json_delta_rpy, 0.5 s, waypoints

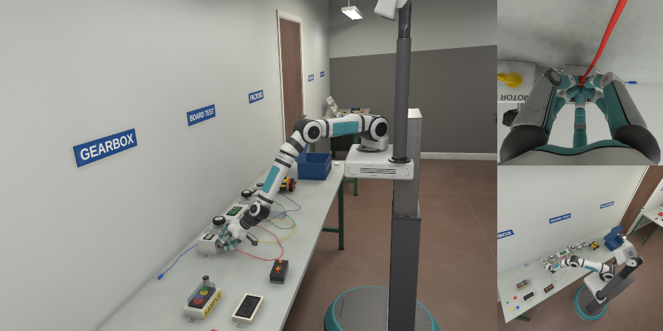R 683 449 50, 73 9 -67, 45 67 59, 6, tips 0 -15 145, 16 1 144, 6 7 142, -5 7 142, -6 -5 142. Base. Camera -26 1761 843, 37 -89 -28, -93 -36 -8

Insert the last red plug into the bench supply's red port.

{"arm": {"position": {"x": 3.6, "y": 0.1, "z": 0.6}, "rotation": {"roll": 0.0, "pitch": -3.5, "yaw": 0.0}, "grip": 0.00, "thumb": {"thumb_x": 0.0, "thumb_y": 15.1, "thumb_z": -8.5}, "index": {"index_x": -23.1, "index_y": 2.3, "index_z": -14.1}, "middle": {"middle_x": -9.6, "middle_y": -11.5, "middle_z": -9.5}, "ring": {"ring_x": 9.9, "ring_y": -13.1, "ring_z": -12.0}, "little": {"little_x": 13.4, "little_y": 7.0, "little_z": -11.2}}, "base": {"forward": 0.2, "left": 0.1, "turn_left": 0.0}}
